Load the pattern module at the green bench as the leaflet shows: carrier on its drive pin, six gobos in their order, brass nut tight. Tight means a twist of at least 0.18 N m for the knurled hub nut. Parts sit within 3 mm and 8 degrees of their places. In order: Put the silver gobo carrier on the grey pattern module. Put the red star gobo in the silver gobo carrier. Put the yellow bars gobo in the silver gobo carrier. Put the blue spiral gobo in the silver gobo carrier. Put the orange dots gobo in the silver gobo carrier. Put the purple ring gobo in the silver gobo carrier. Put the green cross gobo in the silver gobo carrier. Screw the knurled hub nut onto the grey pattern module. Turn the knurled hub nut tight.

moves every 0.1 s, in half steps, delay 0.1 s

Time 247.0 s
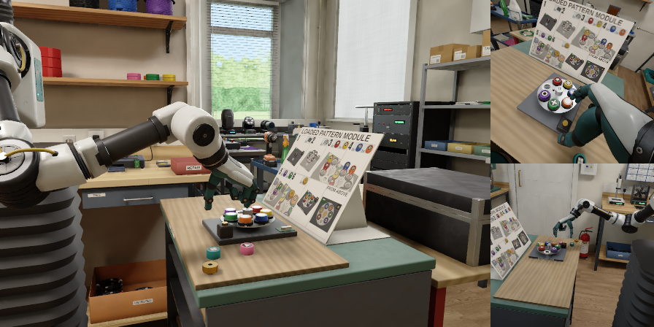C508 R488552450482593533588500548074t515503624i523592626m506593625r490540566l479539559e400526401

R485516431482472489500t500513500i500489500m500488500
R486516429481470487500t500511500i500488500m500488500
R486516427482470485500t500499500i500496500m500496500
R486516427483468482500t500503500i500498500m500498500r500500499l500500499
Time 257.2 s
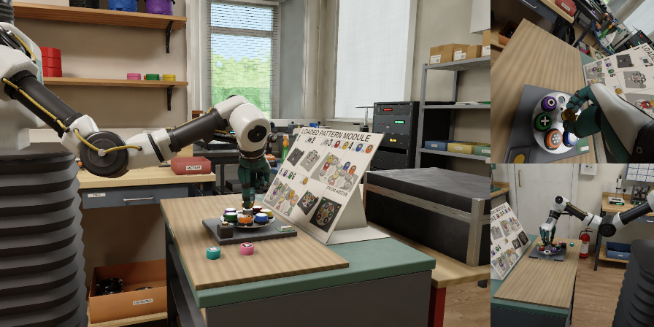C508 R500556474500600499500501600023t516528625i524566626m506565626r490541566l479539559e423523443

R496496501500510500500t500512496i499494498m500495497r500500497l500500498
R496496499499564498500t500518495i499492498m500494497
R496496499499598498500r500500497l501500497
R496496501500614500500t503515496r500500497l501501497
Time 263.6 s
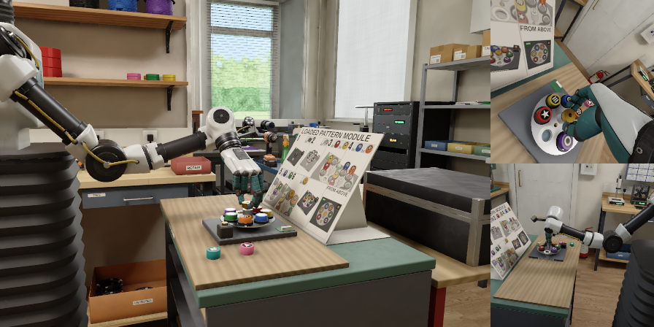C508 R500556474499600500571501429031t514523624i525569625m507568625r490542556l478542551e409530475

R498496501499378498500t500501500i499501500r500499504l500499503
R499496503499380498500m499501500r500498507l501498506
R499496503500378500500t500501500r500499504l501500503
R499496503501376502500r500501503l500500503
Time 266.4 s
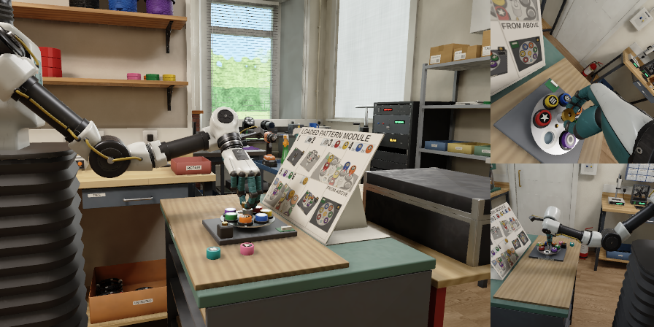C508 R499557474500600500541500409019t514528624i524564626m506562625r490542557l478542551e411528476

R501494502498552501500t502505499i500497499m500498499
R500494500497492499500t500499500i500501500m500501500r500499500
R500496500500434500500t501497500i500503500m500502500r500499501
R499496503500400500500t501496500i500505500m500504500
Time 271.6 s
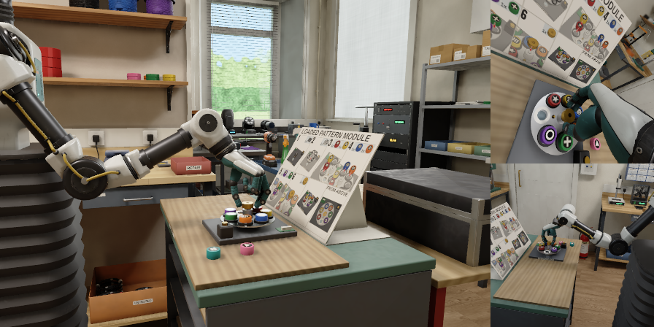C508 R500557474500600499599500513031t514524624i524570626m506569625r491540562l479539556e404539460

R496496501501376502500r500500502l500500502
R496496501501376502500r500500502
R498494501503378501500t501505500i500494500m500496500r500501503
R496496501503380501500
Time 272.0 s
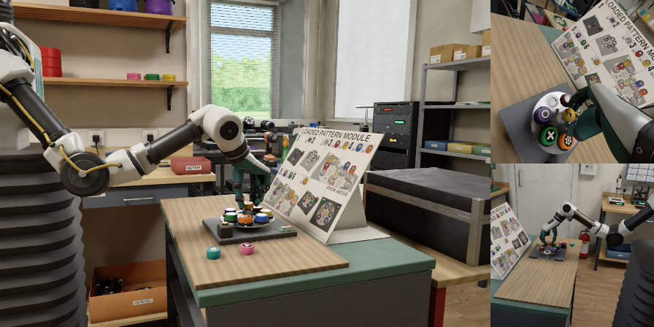C508 R500557474500600498557501582031t514524624i523570626m506569625r491540564l479539559e412534444

R496494501503386501500t500505500i500494499m500496500
R496494501501406502500t500499500i500499499m500496500
R497494503501438502500m500495501
R496494501501500502500m500495500
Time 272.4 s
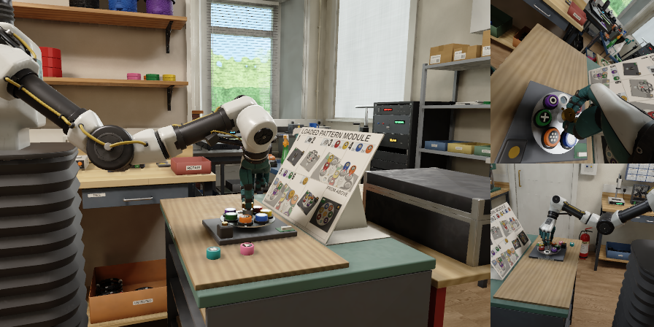C508 R500557474501600500490500599024t515526625i524566625m506564625r491541566l479539559e426520445

R496494499500556500500t500506499i500498500m500500499r499500499
R495496498500594500500t500511498i500496499m500499498r499500497l500500498
R496496499500610500500t501511498m500497498
R496498501500620500500t503510498i499495499m499494498r500500497l501500497
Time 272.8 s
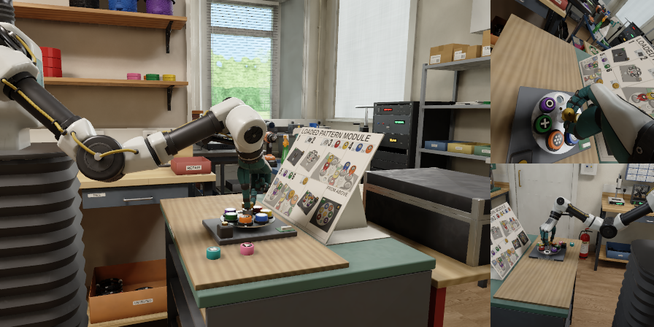C508 R500557474500600499528501596021t513528624i524565625m507564625r490540565l479539558e422525442

R497496503500622500500t504511497i499493498m499493497r500500497
R498496505499624498500t504512497m499493497l501501498
R499496504499624498500t503513496i499492498m500493497r500500497l500500498
R499496504499626498500l500500498
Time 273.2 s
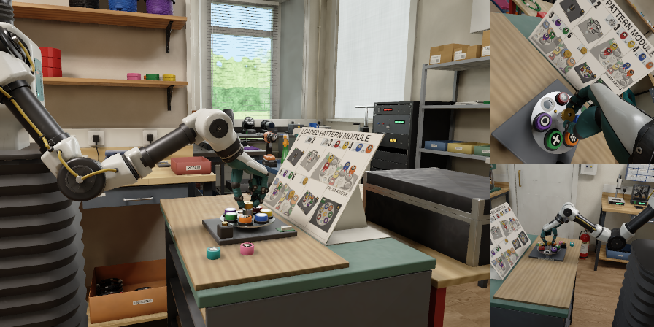C508 R500557473500600500589501545020t514528624i524564625m506563625r490540561l479540555e408537447

R499496503499624498500i498494498m500495498r500501497l500500498
R499496504498622501500t504514496r500501497l500501498
R499496504498624501500
R499496504497624499500
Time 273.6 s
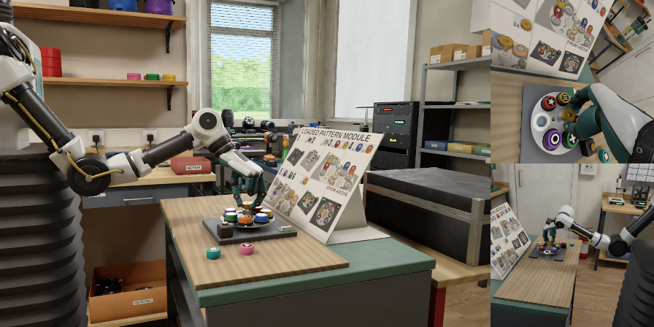C508 R500557473499600501593501463020t514528624i523564625m506562624r490541558l478541553e403538466

R501496504497624499500r500501498l500501499
R501496504498620501500
R501494504498612501500
R501494502497592499500t503510498i500496499m500497499r500501500
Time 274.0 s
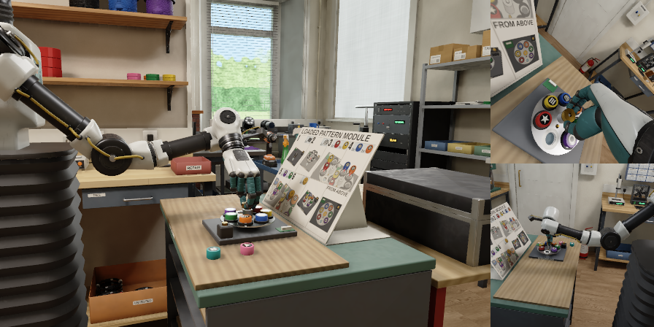C508 R499557474500600501536501407020t514528624i523564625m506562624r490542556l478542551e412527476

R503494501497536499500t501503500i500499500m500499500r500500501
R503494501498476501500t500498500i500501500m500501500
R501496502500424500500t501497500i500504500m500503500r500499500
R498496501500396500500t502497500
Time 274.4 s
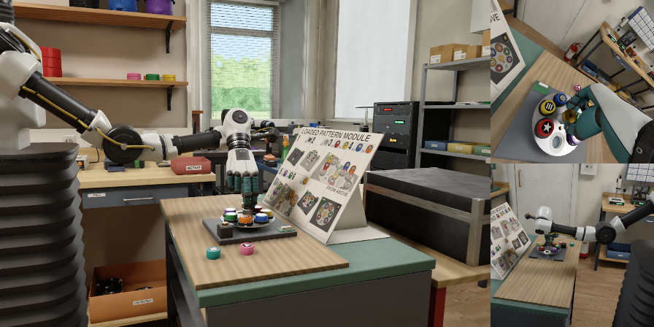C508 R500557474500600500523500403024t512526624i523565625m506564625r490542557l478542551e418520478

R496496501500384500500i500502500
R496494501498382501500
R496494501500382500500i500501500m500503500r500499504l500499501
R498496501500384500500l501497503
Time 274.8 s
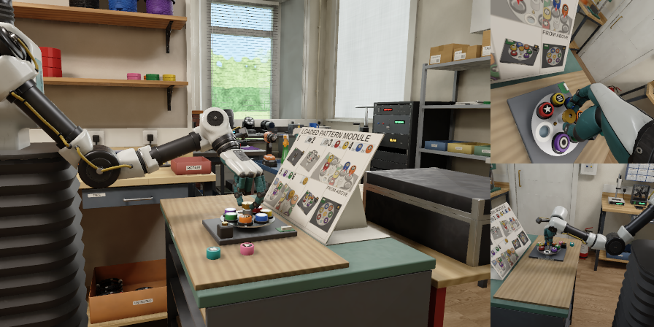C508 R500557474499600500585500447028t514523624i523568625m506566625r490541557l478542551e406534472

R498496501499384498500t501500500l501497504
R498496501500382500500i500501500m501502500r500500505l501499505
R499496503500380500500
R499496503501382502500r500500504l500500503
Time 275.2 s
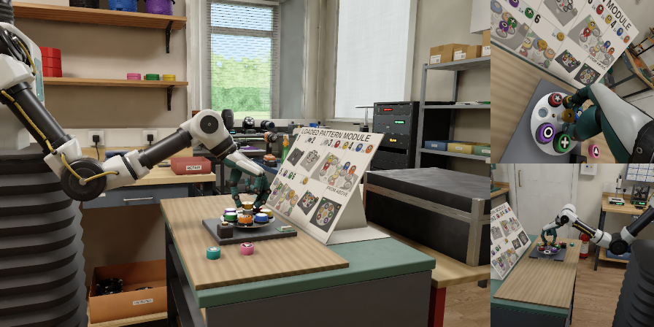C508 R500557474500600499597500524031t515523624i523569625m506569625r490540563l479539556e404539457

R497496503503382501500
R496494501503388501500l500500502
R496496501503406501500
R498494501503432501500r500500501
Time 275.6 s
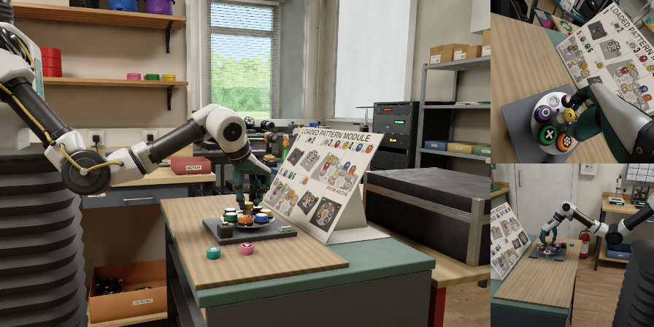C508 R500557474501600499552500586031t515523624i523569625m507570625r490540565l479539559e413533443

R496496501501462502500
hold
hold
hold
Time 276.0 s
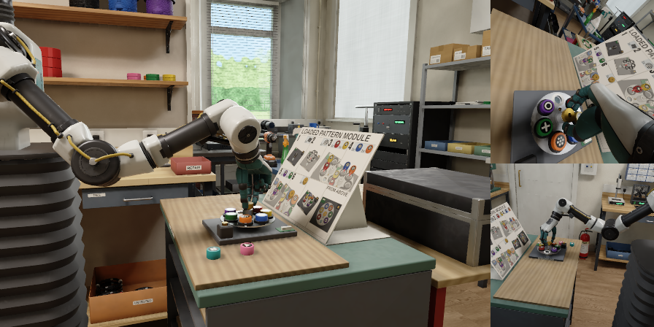C508 R500557474500600500530500595031t515523624i523569625m507570625r490540566l479539560e419528442

Rt500501500i501501500
R498496501t500505500i501497500m500496500
hold
Rt500504500m500496500
Rt500499500i500497500m500496500
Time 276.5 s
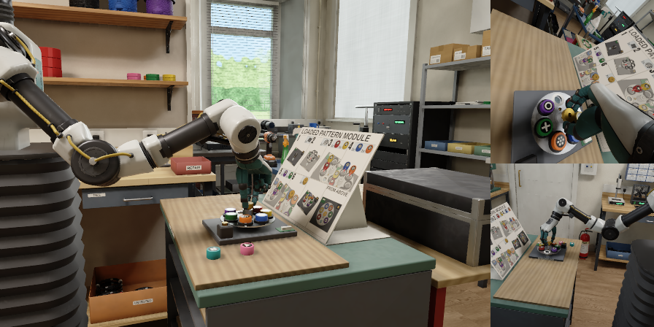C508 R500557474500600500531500595025t515526624i524567625m507567625r490540566l479539560e419528442

Ri500497501m500496501
Ri500502500m500496500
Rt501509498i499498499m499498498r500500499l500500499
Rt501518496i498494498m499494497r500500497l501500497
Rt501515497i499495499m500495498
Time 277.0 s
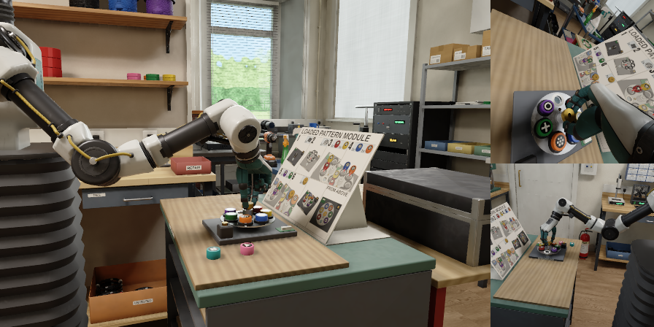C508 R500557474500600500531500595022t515527624i524566625m506563625r490540566l479539559e419528442

Rt501514496i499494499m500494498r500500497l501501497
R497496503500526500500t501516495i499492498m500493497r500500497l501500497
R496498501500566500500t501519494i499490497m500491496l500500498
R494496502499596498500r500500497l500500498
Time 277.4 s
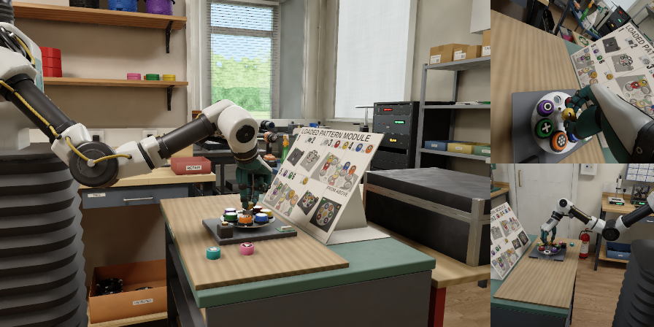C508 R500557474499600500541501591020t514529624i523565625m506563624r491540562l479539555e418529442

R494496502499606498500t504522492i499490497m499491496r500500497l500500498
R496496501499608498500t505525491i498489496m499489495l500501498
R498496501499610498500t506528489i498487496m499487494r499501498l500501498
R498496501499610498500
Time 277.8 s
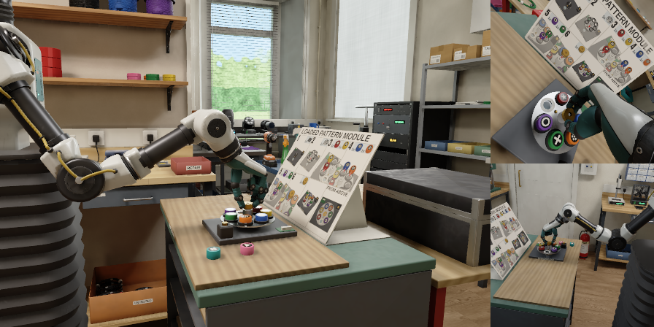C508 R500557474500600500591500542019t513530624i524565625m506563624r491540559l479540553e407538448

R499496503498608501500t507528489i497485495m500486494r500501498l500501499
R499496503498608501500i497485495r500501499l500501499
R501496502497610499500
R498496501497610499500
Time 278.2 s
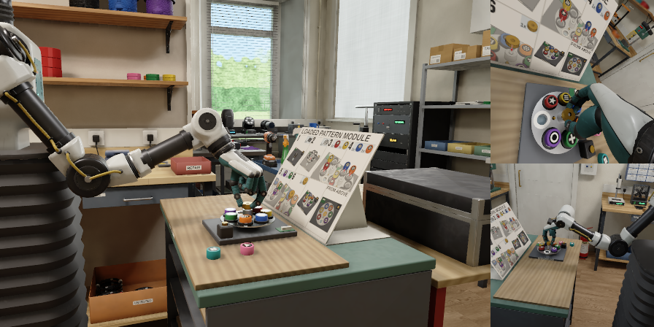C508 R499557474499600500595501470018t512530624i524564625m507563624r490541557l478541551e403538465

R498496501497608499500t509529489r500501499
R498494501497584499500
R498494501497544499500t513529489r500501499
R497494499500514500500
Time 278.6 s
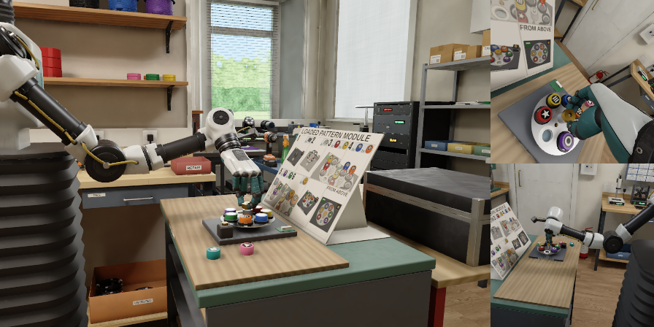C508 R500557474500600499559499420017t507531623i524562624m507563625r490542556l478541551e409531475

Rt517529489i498488496m498485494r499501500
hold
Rt513521493i498492497m499489496
Rt503506499i499497499m500497499r501500500
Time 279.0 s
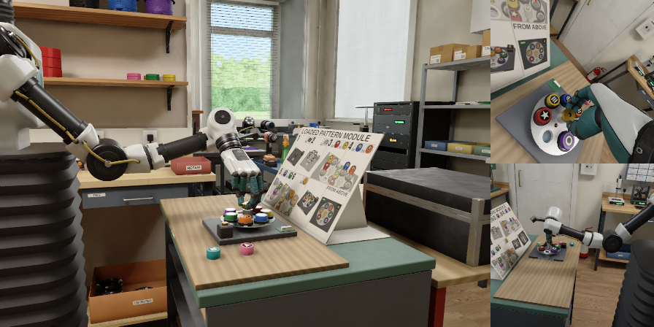C508 R499557474500600500558500418017t508530623i525562624m506562625r490543556l478541551e409530475

Rt498499500i499501500m501502500
Rt498497500i499503500m501504500
Rt500494500i500505500m501506500r500499500
Rt505495500i500507500m500506500r500498503l500499504
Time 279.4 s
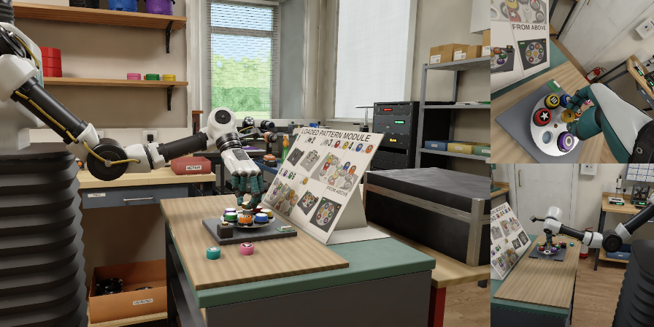C508 R500557473500600500557500418023t506527624i524565625m507565625r491543556l478541551e410530475

Rt507496500i500503500m499503500r500497504l500499503
Rt506499501i500501501r499499506l500498506
hold
Rt502501500r500499503l501499504
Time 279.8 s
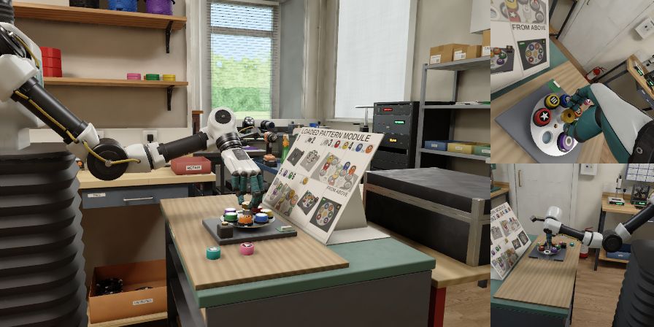C508 R500557473500600500557500418032t513523624i524569625m506569625r490540562l478539556e410530475

Rr500500502
Rt501501500i499501500r500500502l501500502
Rr500500502l500500501
Rt501499501i500502500m500502501r500500502
R498486501t500493500i500507500m500507500
R496470501t500497500i500503500m500504500
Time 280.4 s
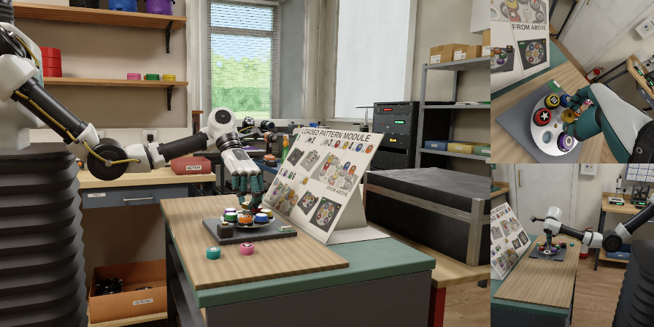C508 R500557473500600500557500418031t515524624i523570626m506570625r490540566l479539560e410530475

R482456485504500494500t500489500i500511500m500511500
R459454459510500486500t500485500i500515500m500515500
R439460432514500478500
R425464416518500473500
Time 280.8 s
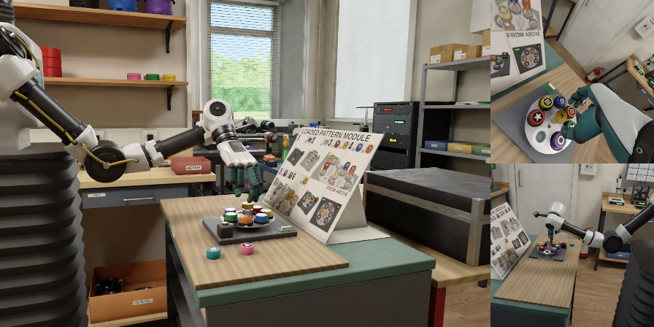C508 R497550470504600503557500418054t515513625i524582626m506582625r490540566l479539560e407532474

R422470415518500473500
R427474423517500475500
R442480442514500480500
R462486462510500486500
